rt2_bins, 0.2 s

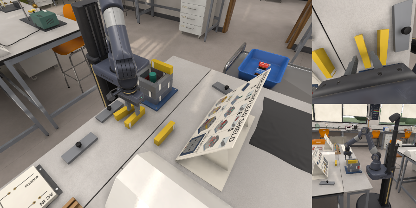R 410 -260 72, -1 0 -100, -100 -5 1, 40. Base. Camera 820 -595 644, -44 54 -72, 79 61 -3

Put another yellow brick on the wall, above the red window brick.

0 128 128 128 128 128 126 163 128 128 128
